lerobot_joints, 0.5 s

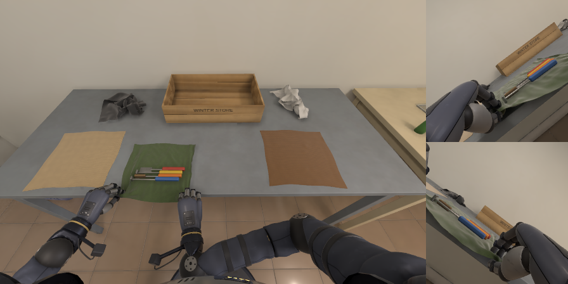R joints 30 7 -106 100 -55 -95 96, 364 101 10, 70 12 -71, 70 11 71, 10, tips 15 33 124, 21 58 125, 4 59 125, -13 57 122, -27 60 109. L joints -48 39 12 118 3 5 35, 374 344 19, 60 -15 -79, -78 14 -61, 0, tips 14 -47 122, 22 -55 126, 4 -54 125, -12 -49 122, -27 -51 110. Torso joints 708. Base. Head 0 50. Camera 127 1 615, 64 0 -77, 0 -100 0
{"right_j1.pos": 29.5, "right_j2.pos": 7.4, "right_j3.pos": -105.6, "right_j4.pos": 99.9, "right_j5.pos": -55.0, "right_j6.pos": -94.7, "right_j7.pos": 95.8, "right_grip.pos": 11, "right_thumb_x.pos": 15.2, "right_thumb_y.pos": 33.3, "right_thumb_z.pos": 124.3, "right_index_x.pos": 21.2, "right_index_y.pos": 58.4, "right_index_z.pos": 125.4, "right_middle_x.pos": 3.8, "right_middle_y.pos": 58.9, "right_middle_z.pos": 125.2, "right_ring_x.pos": -12.7, "right_ring_y.pos": 57.3, "right_ring_z.pos": 121.7, "right_little_x.pos": -27.4, "right_little_y.pos": 59.9, "right_little_z.pos": 109.4, "left_j1.pos": -48.2, "left_j2.pos": 39.2, "left_j3.pos": 11.9, "left_j4.pos": 117.7, "left_j5.pos": 2.8, "left_j6.pos": 5.0, "left_j7.pos": 35.0, "left_grip.pos": 0, "left_thumb_x.pos": 13.8, "left_thumb_y.pos": -46.9, "left_thumb_z.pos": 121.9, "left_index_x.pos": 21.5, "left_index_y.pos": -54.9, "left_index_z.pos": 126.1, "left_middle_x.pos": 4.3, "left_middle_y.pos": -54.3, "left_middle_z.pos": 124.6, "left_ring_x.pos": -12.4, "left_ring_y.pos": -49.1, "left_ring_z.pos": 121.9, "left_little_x.pos": -27.3, "left_little_y.pos": -50.9, "left_little_z.pos": 109.6, "t1.pos": 708.3, "forward.pos": 0.0, "left.pos": 0.0, "turn_left.pos": 0.0, "pan.pos": 0.1, "tilt.pos": 50.0}

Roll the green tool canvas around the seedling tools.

{"right_j1.pos": 29.2, "right_j2.pos": 7.3, "right_j3.pos": -105.6, "right_j4.pos": 99.7, "right_j5.pos": -55.4, "right_j6.pos": -94.6, "right_j7.pos": 95.9, "right_grip.pos": 0, "right_thumb_x.pos": 15.3, "right_thumb_y.pos": 41.7, "right_thumb_z.pos": 124.3, "right_index_x.pos": 21.3, "right_index_y.pos": 48.0, "right_index_z.pos": 125.2, "right_middle_x.pos": 3.8, "right_middle_y.pos": 49.4, "right_middle_z.pos": 125.4, "right_ring_x.pos": -12.8, "right_ring_y.pos": 47.3, "right_ring_z.pos": 121.8, "right_little_x.pos": -27.5, "right_little_y.pos": 49.4, "right_little_z.pos": 109.5, "left_j1.pos": -48.3, "left_j2.pos": 39.2, "left_j3.pos": 11.9, "left_j4.pos": 117.8, "left_j5.pos": 2.8, "left_j6.pos": 5.0, "left_j7.pos": 35.0, "left_grip.pos": 0, "left_thumb_x.pos": 17.7, "left_thumb_y.pos": -63.4, "left_thumb_z.pos": 113.7, "left_index_x.pos": 19.9, "left_index_y.pos": -39.6, "left_index_z.pos": 119.2, "left_middle_x.pos": 4.7, "left_middle_y.pos": -48.3, "left_middle_z.pos": 121.7, "left_ring_x.pos": -12.4, "left_ring_y.pos": -49.0, "left_ring_z.pos": 121.9, "left_little_x.pos": -27.2, "left_little_y.pos": -50.9, "left_little_z.pos": 109.6, "t1.pos": 708.2, "forward.pos": -0.1, "left.pos": 0.0, "turn_left.pos": 0.0, "pan.pos": 0.1, "tilt.pos": 50.0}
